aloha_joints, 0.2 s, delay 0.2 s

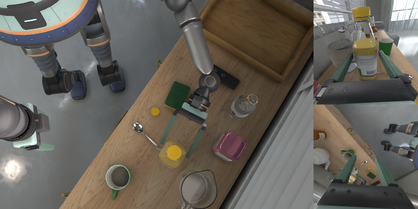R joints 119 -8 -106 47 -56 96 142, 491 39 349, -1 0 -100, -100 0 1, 59. L joints 14 47 -11 72 130 -44 92, 570 349 125, 77 -61 -19, -63 -78 0, 80. Torso joints 378. Camera 624 279 1039, -21 4 -98, 19 98 0
[0.236, 0.825, -0.190, 1.262, 2.265, -0.772, 1.600, 1.00, 2.069, -0.133, -1.854, 0.821, -0.973, 1.677, 2.482, 0.74, 0.378]

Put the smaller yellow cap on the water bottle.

[-0.044, 0.919, 0.048, 1.412, 2.277, -0.838, 1.327, 1.00, 2.069, -0.133, -1.854, 0.820, -0.973, 1.677, 2.481, 0.74, 0.378]
